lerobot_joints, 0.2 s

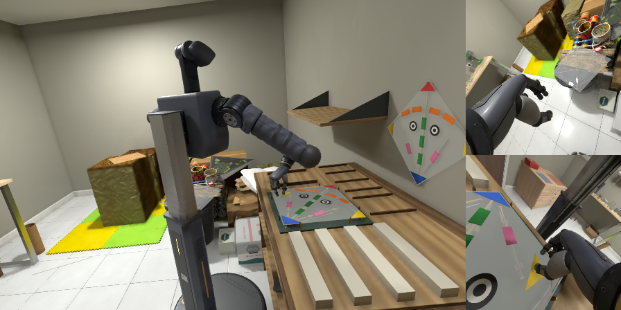R joints 29 48 -56 99 86 -104 -112, 304 -257 895, -12 -7 -99, -92 39 8, 12, tips 15 27 125, 15 65 126, 7 44 74, -10 40 66, -21 39 59. L joints 69 77 -83 122 53 -108 134, 400 439 1064, 0 0 -100, 0 -100 0, 33, tips 15 -23 125, 24 -71 126, 6 -71 125, -10 -40 66, -21 -39 59. Torso joints 842. Base. Camera -640 -823 1427, 71 65 -27, 65 -76 -11
{"right_j1.pos": 29.0, "right_j2.pos": 48.0, "right_j3.pos": -55.6, "right_j4.pos": 98.5, "right_j5.pos": 86.4, "right_j6.pos": -103.6, "right_j7.pos": -112.4, "right_grip.pos": 13, "right_thumb_x.pos": 15.2, "right_thumb_y.pos": 27.3, "right_thumb_z.pos": 124.5, "right_index_x.pos": 15.4, "right_index_y.pos": 65.4, "right_index_z.pos": 125.9, "right_middle_x.pos": 6.6, "right_middle_y.pos": 43.6, "right_middle_z.pos": 74.4, "right_ring_x.pos": -9.9, "right_ring_y.pos": 40.1, "right_ring_z.pos": 65.8, "right_little_x.pos": -20.9, "right_little_y.pos": 39.3, "right_little_z.pos": 59.2, "left_j1.pos": 69.0, "left_j2.pos": 76.8, "left_j3.pos": -83.2, "left_j4.pos": 122.4, "left_j5.pos": 52.6, "left_j6.pos": -107.8, "left_j7.pos": 134.3, "left_grip.pos": 34, "left_thumb_x.pos": 14.5, "left_thumb_y.pos": -23.0, "left_thumb_z.pos": 124.6, "left_index_x.pos": 23.8, "left_index_y.pos": -70.5, "left_index_z.pos": 125.7, "left_middle_x.pos": 6.5, "left_middle_y.pos": -70.6, "left_middle_z.pos": 125.3, "left_ring_x.pos": -9.7, "left_ring_y.pos": -40.1, "left_ring_z.pos": 66.4, "left_little_x.pos": -21.0, "left_little_y.pos": -39.4, "left_little_z.pos": 59.2, "t1.pos": 842.2, "forward.pos": 0.0, "left.pos": 0.0, "turn_left.pos": 0.0}

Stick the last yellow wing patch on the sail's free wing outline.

{"right_j1.pos": 29.0, "right_j2.pos": 47.9, "right_j3.pos": -55.6, "right_j4.pos": 98.5, "right_j5.pos": 86.3, "right_j6.pos": -103.6, "right_j7.pos": -112.3, "right_grip.pos": 13, "right_thumb_x.pos": 15.3, "right_thumb_y.pos": 27.2, "right_thumb_z.pos": 124.6, "right_index_x.pos": 15.3, "right_index_y.pos": 65.7, "right_index_z.pos": 125.9, "right_middle_x.pos": 6.5, "right_middle_y.pos": 43.5, "right_middle_z.pos": 74.0, "right_ring_x.pos": -9.9, "right_ring_y.pos": 40.1, "right_ring_z.pos": 65.3, "right_little_x.pos": -21.1, "right_little_y.pos": 39.3, "right_little_z.pos": 59.0, "left_j1.pos": 69.0, "left_j2.pos": 76.8, "left_j3.pos": -83.2, "left_j4.pos": 122.4, "left_j5.pos": 52.6, "left_j6.pos": -107.8, "left_j7.pos": 134.3, "left_grip.pos": 34, "left_thumb_x.pos": 14.7, "left_thumb_y.pos": -23.1, "left_thumb_z.pos": 124.6, "left_index_x.pos": 23.9, "left_index_y.pos": -70.5, "left_index_z.pos": 125.7, "left_middle_x.pos": 6.5, "left_middle_y.pos": -70.2, "left_middle_z.pos": 125.4, "left_ring_x.pos": -9.8, "left_ring_y.pos": -40.0, "left_ring_z.pos": 66.1, "left_little_x.pos": -20.8, "left_little_y.pos": -39.3, "left_little_z.pos": 59.2, "t1.pos": 842.2, "forward.pos": 0.0, "left.pos": 0.0, "turn_left.pos": 0.0}
